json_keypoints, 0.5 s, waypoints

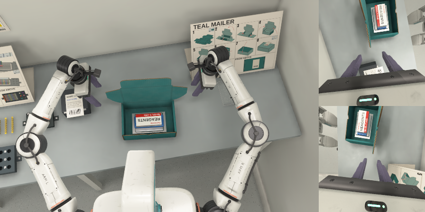R 575 -231 178, -3 23 -97, 100 1 -3, 40. L 572 184 179, -2 -23 -97, -100 0 2, 80. Base. Camera -2 -46 1427, 38 -2 -93, -6 -100 0
{"right": {"points": [578.8, -258.6, 294.4, 545.3, -231.1, 178.6, 605.0, -230.7, 176.8]}, "left": {"points": [573.9, 211.8, 295.6, 522.3, 184.2, 179.6, 621.8, 184.6, 177.9]}, "base": [0.0, 0.0, 0.000]}

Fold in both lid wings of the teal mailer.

{"right": {"points": [579.1, -258.2, 294.7, 545.3, -230.8, 179.0, 605.0, -230.5, 177.0]}, "left": {"points": [573.8, 212.4, 296.3, 525.6, 184.8, 180.1, 619.2, 185.6, 178.8]}, "base": [0.1, 0.0, 0.000]}
